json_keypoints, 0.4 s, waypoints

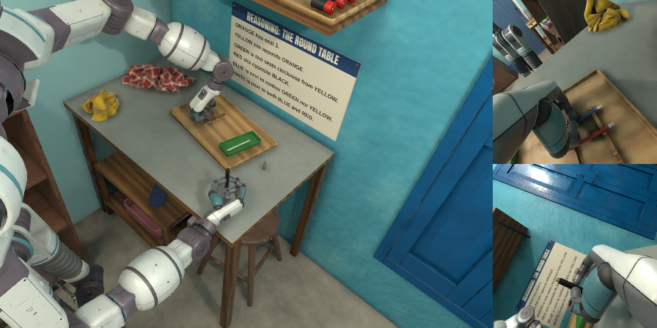R 570 193 105, 13 96 25, 99 -14 2, 0, tips 24 43 134, 27 68 136, 8 56 79. L 548 618 11, 20 10 -97, 87 44 22, 0, tips 24 -47 133, 28 -67 135, 9 -55 91. Base. Camera 368 -681 1110, 20 67 -72, 98 -20 8
{"right": {"points": [553.9, 77.5, 75.5, 560.2, 194.1, 104.8, 580.0, 191.2, 105.2], "thumb": [24.3, 42.5, 134.0], "index": [27.4, 68.4, 136.2], "middle": [8.4, 55.9, 78.8]}, "left": {"points": [524.1, 605.3, 128.2, 556.6, 622.0, 13.5, 539.3, 613.1, 9.0], "thumb": [24.3, -46.6, 132.8], "index": [27.8, -66.8, 134.8], "middle": [8.7, -54.6, 90.8]}, "base": [0.0, 0.0, 0.000]}

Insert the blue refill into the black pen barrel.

{"right": {"points": [554.0, 77.4, 75.8, 560.2, 194.1, 105.1, 580.1, 191.2, 105.5], "thumb": [26.0, 53.4, 129.9], "index": [29.2, 57.3, 128.3], "middle": [8.4, 56.0, 78.7]}, "left": {"points": [524.3, 605.6, 138.0, 556.9, 622.3, 23.3, 539.6, 613.5, 18.8], "thumb": [25.1, -49.2, 131.6], "index": [27.9, -63.8, 133.7], "middle": [8.7, -54.5, 85.6]}, "base": [0.0, 0.1, 0.000]}
